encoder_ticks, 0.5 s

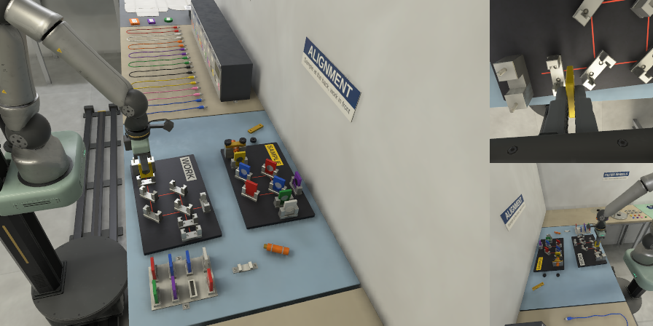R joints 21 4 -1 132 0 43 -23, 358 -129 122, 1 0 -100, 2 -100 0, 7. Torso joints 495. Base. Camera 400 -962 869, 24 70 -67, 96 -27 7
2283,2098,2031,3554,2052,2533,1783,7,495,0,0,2048

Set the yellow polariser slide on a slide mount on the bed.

2261,2095,2049,3590,2049,2500,1796,0,495,0,0,2048
